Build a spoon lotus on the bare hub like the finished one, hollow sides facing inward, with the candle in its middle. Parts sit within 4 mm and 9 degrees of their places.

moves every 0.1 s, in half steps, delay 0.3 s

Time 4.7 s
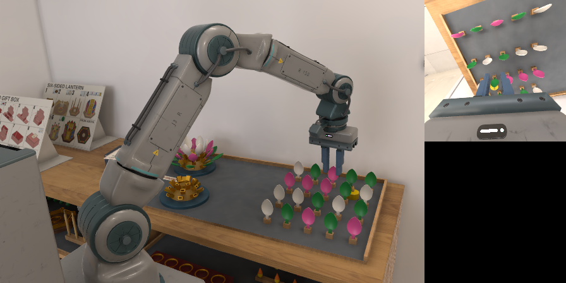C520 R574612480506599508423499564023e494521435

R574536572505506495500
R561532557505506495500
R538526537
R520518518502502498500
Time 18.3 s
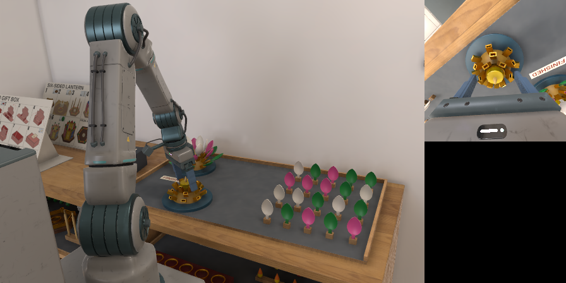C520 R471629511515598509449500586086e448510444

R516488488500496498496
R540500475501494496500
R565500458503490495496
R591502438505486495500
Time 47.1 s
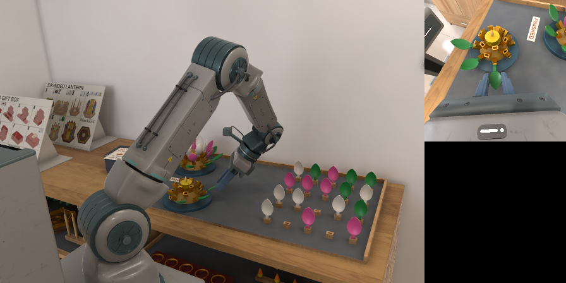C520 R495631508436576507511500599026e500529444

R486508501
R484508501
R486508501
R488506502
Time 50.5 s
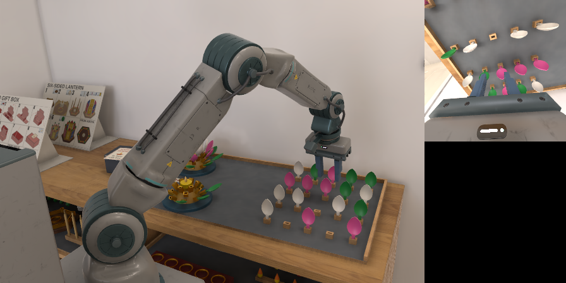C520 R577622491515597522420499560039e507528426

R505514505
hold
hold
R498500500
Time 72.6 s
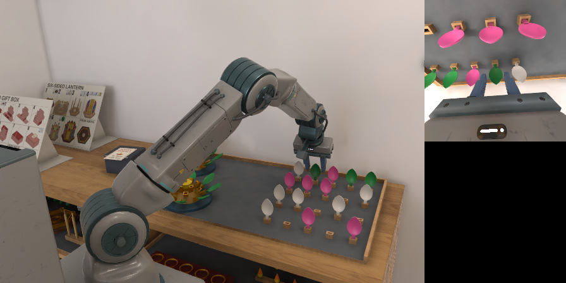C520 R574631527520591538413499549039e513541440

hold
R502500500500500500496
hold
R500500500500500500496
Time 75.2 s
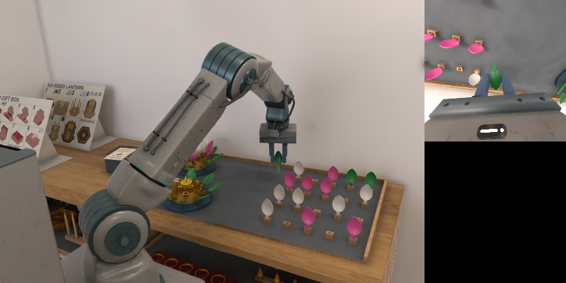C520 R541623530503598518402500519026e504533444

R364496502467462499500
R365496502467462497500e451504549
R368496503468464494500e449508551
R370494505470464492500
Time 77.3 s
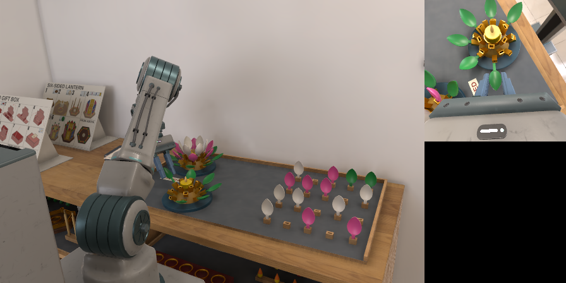C520 R454632530533585458422499437026e462542481

R508508490e514502497
R510506488
R510508488
R508508490
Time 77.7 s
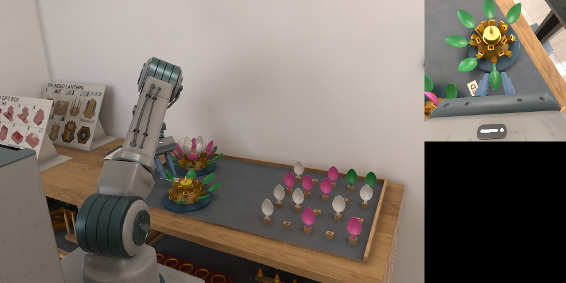C520 R455633529531584456421497439026e463543481

R506506491
R505502493
R504500497
hold
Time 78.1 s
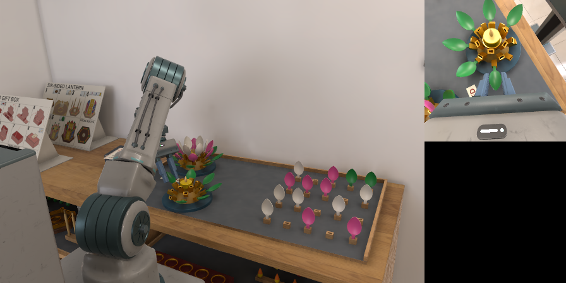C520 R457635527531584456421498439026e465542480

hold
R502502498500500500513
hold
hold
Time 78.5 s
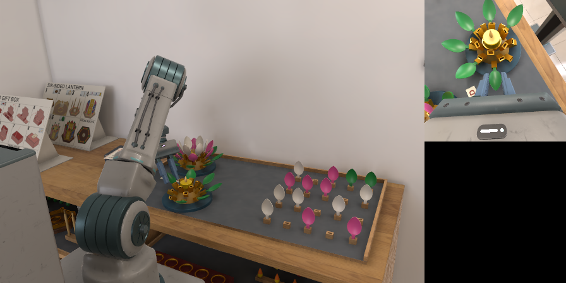C520 R457635526531584456421498439026e465542480

hold
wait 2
R496484509
R489468517
R484458520
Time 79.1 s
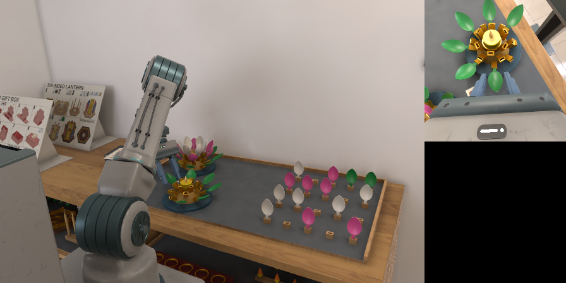C520 R457635526531584456421498439039e466542480

R485462517
R498476511500502500500
R515490501502504502500
R542494493507510505500
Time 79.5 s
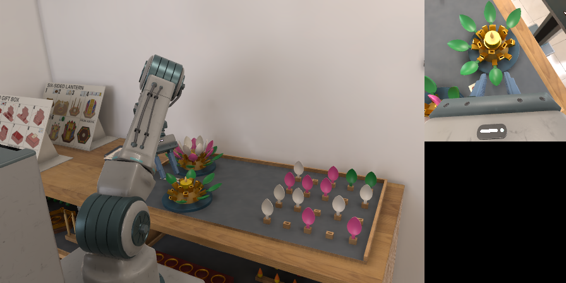C520 R456629529531584456421498439039e464541480

R569492488512518508500
R597490484517524511500
R615488482519528512500
R623486482521528512500
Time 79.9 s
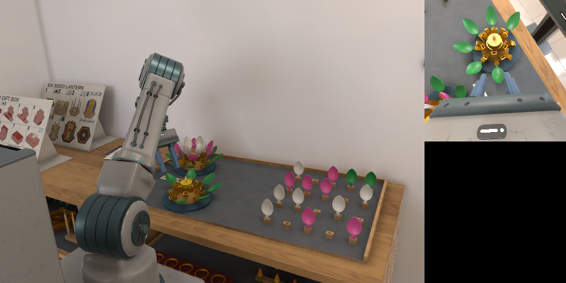C520 R458626530529586457419498442039e465539478

R625488482522530510500e569476439
R625490482524530507500e565482439
R625492482524530507500
R625492482524530505500
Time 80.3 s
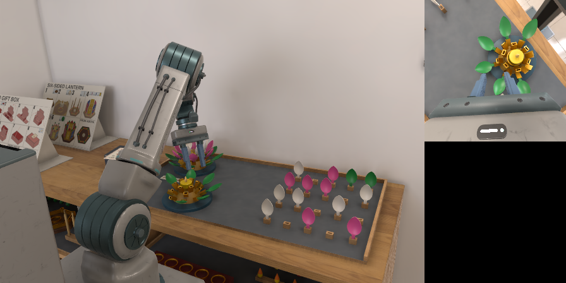C520 R481624526513593465409497458039e478533467

R627492484526530505500
R627494484525530503500
R627494484525530501500
R627496484525530501500
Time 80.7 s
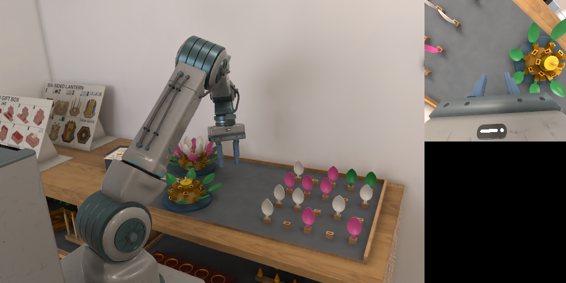C520 R507622523502598480402498479039e491530454

R629496483526530499500
R631498483526530497500e549522461
R630498485525530495500
R632500485523530495500
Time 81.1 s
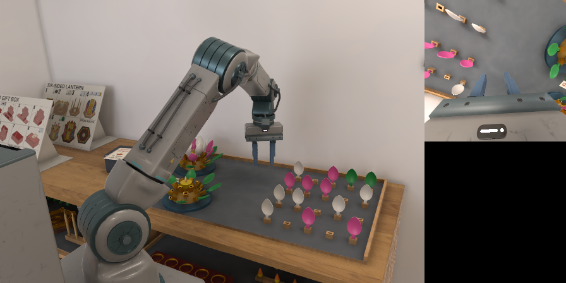C520 R534621519498600498400498501039e501531445

R631500483523530493500
R631502483525530491500
R627504484525528491500
R612512487521526492500
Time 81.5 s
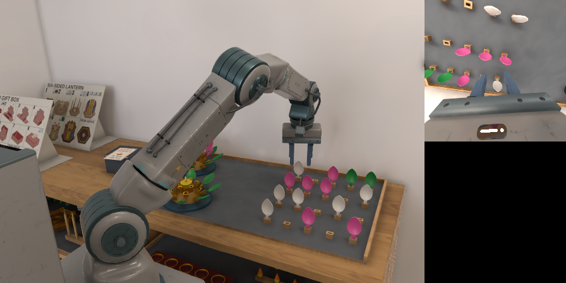C520 R562620516502599516403498523039e511537438

R592520491514522491500
R559528498509514494500
R531530502505506497500
R513524503
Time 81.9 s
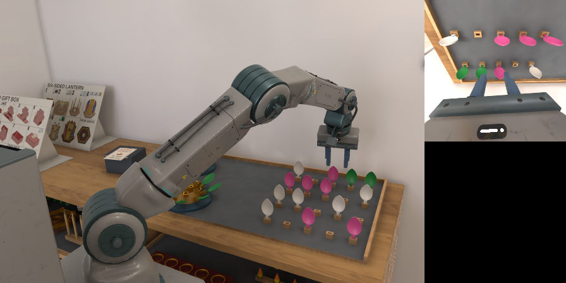C520 R589622512513594531410498543039e519545435

R505512503
R500506502
hold
hold
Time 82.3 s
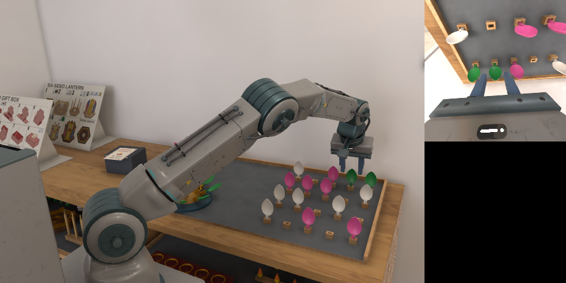C520 R598628512517592534412499548039e523552435

hold
R500504502
R501512506498502500500
R504524509
R507532513498500500496
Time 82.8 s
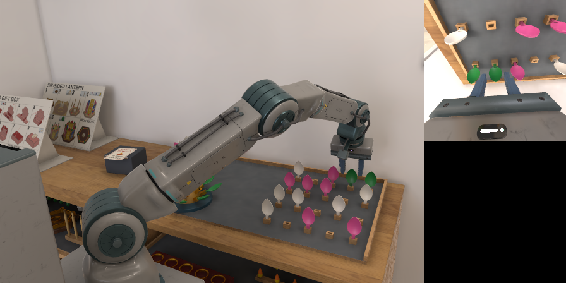C520 R598628512518592534412499548039e523552436

R506528509
R503518505
R500508502
hold
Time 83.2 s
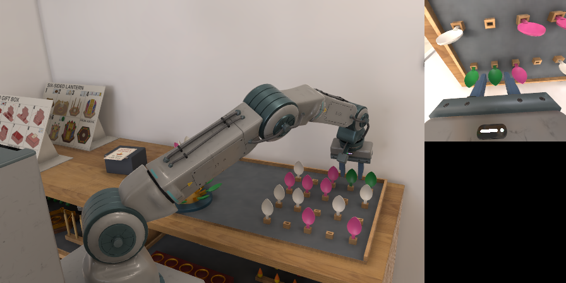C520 R598632514518593533413499549039e524556438

hold
R500498500500500500496
hold
R498500500500500500496
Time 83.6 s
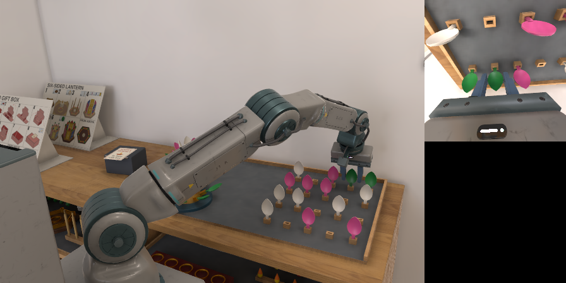C520 R599635515517593533413499549035e525558439

hold
hold
R500500500500500500496
hold
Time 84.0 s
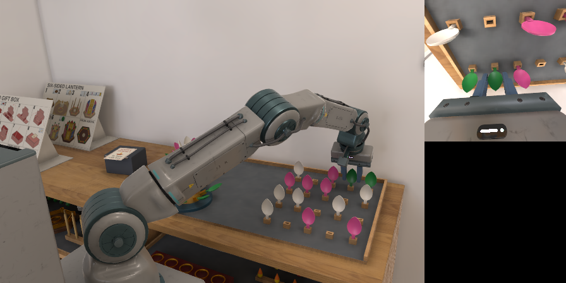C520 R599635515517593533413499549032e525558439

R500500500500500500496
hold
R500496500500500500496
R500480500
R500460500
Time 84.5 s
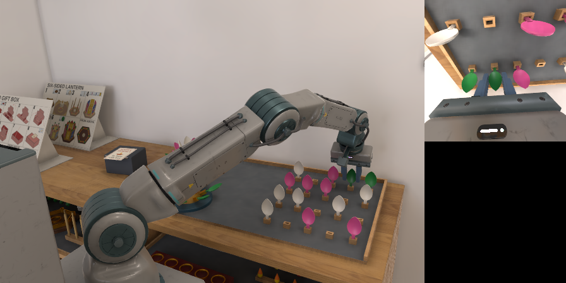C520 R599635515517593533413499549028e525558439

R500436500500500500496
R498424500
R492442500498498500500
R482472500496494503500
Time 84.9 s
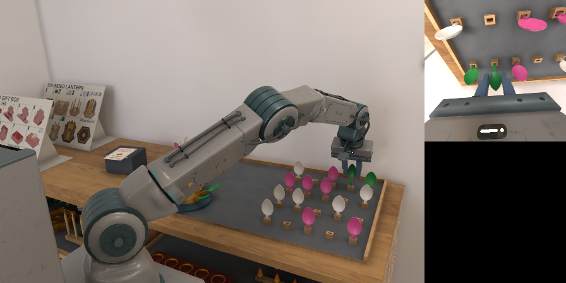C520 R599630515517593533413499549027e524556439

R455486499493484504500e491474488
R424482498489474504500
R393476496483464506500
R375476498479458508500
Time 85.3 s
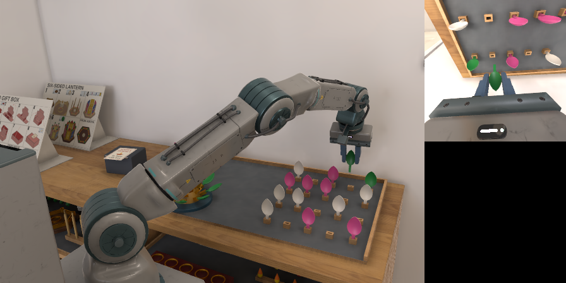C520 R597620515516593532412499547026e522552439

R367476497477454507500
R366478495475454505500
R366482495474452503500
R367486497476452501500
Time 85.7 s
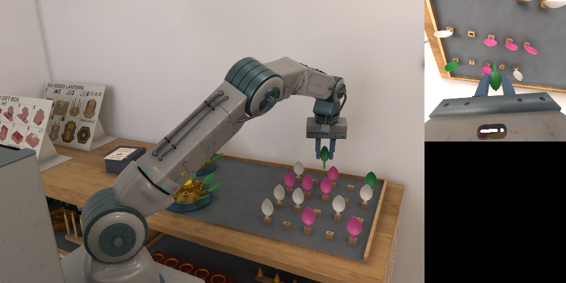C520 R574615514504597522402500520026e515541436

R368486495475454499500
R368488495474454495500e449464509
R371494496476454493500
R372496496476454493500
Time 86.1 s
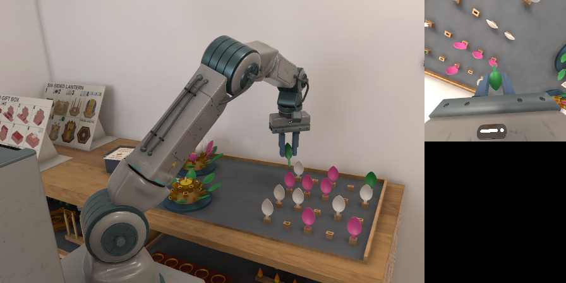C520 R545611513498600505401499486026e505529437

R373498498478454490500
R373500498480454490500
R375504498481454488500
R377508499481454486500
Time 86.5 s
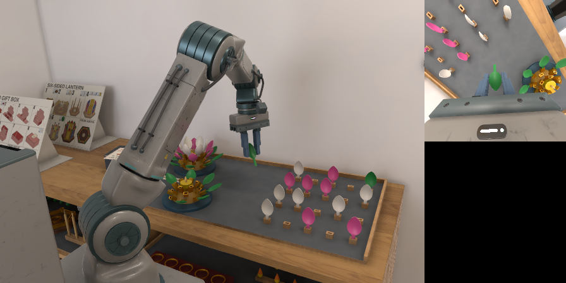C520 R518609512505599488411499454026e493522439

R376510501482454483500
R376512501484454483500
R376516501488454480500e452500535
R378520503490454480500
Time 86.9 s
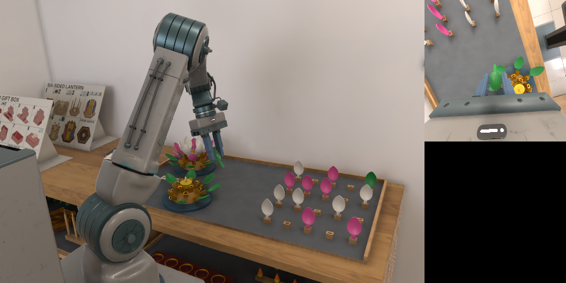C520 R492611512521595479432498427026e481517443

R378532505490454480500
R380544505492456479500
R395564506494462481500
R417574505497468486500
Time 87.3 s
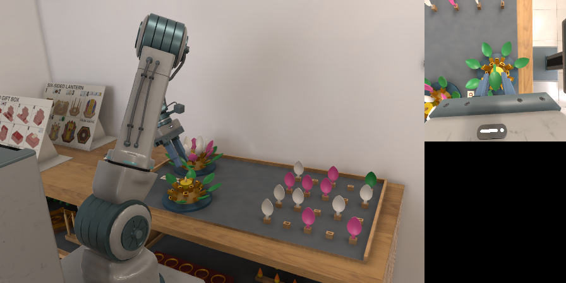C520 R466614512542589481461499408026e470517451

R451560502498480492500
R480538500499490496500
R498518498
R506508499
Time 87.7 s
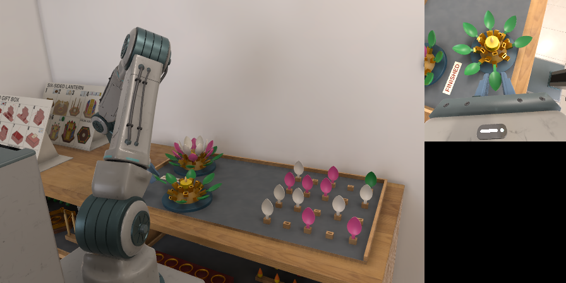C520 R447626513556582489484498401026e459524465

hold
R506500501
hold
hold
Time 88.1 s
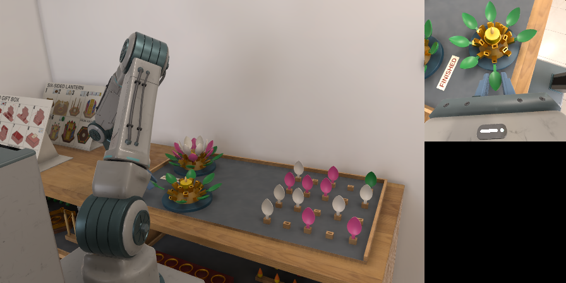C520 R445631513558581492489498401026e457527468

hold
R506506499498498498500
R512510498496496499500
R512510498
R512506498
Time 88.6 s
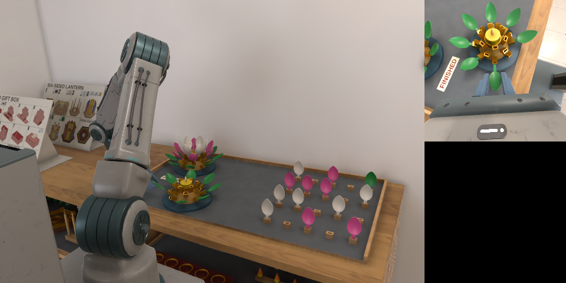C520 R445631513558581492489498401026e457527468

R514506499e513504501
R516508499
R516508499
R512506498
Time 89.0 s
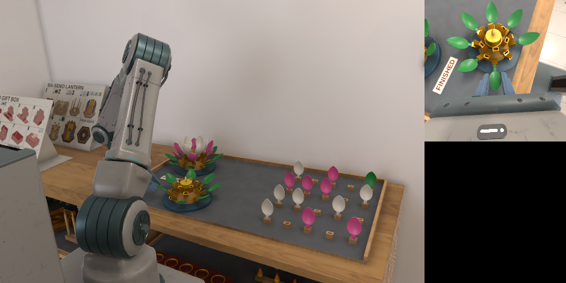C520 R447633513558581491490496401026e458528469

hold
hold
hold
R502500500500500500513
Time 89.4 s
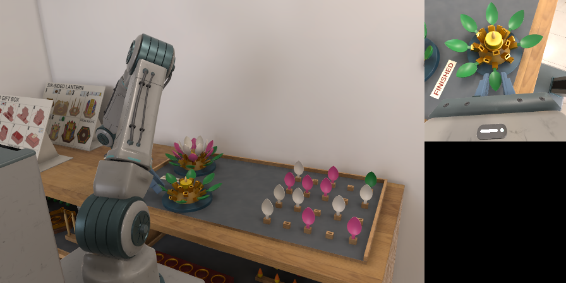C520 R450635513558581491490496401026e460528469

hold
hold
hold
hold
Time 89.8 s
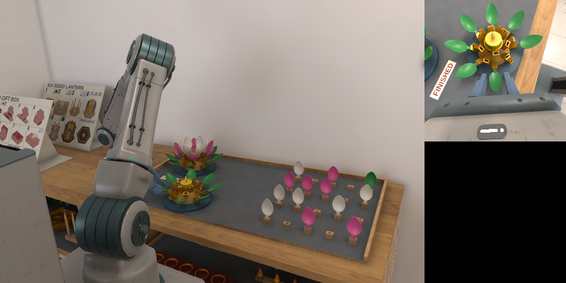C520 R451635513558581491490496401039e460528469

hold
R488484502
R478468503
R472460504
R474464503
R490478502500502500500
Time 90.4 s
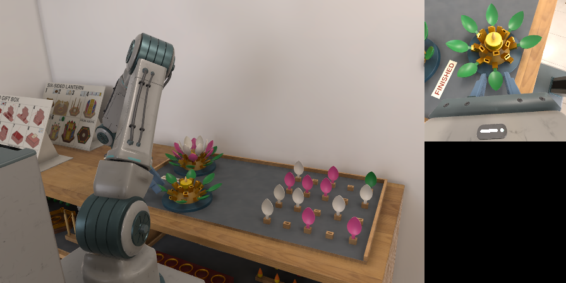C520 R449633513558581491490496401039e460528469

R512490498500506502500
R546492495500516508500
R576488490503526514500
R604484489506536519500
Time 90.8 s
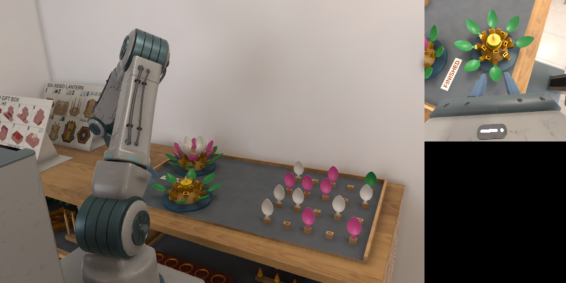C520 R446627513558581491489496401039e458525466

R620484487506544521500e571482446
R628484488509546523500e572488446
R630486487511546522500
R630486487512546520500
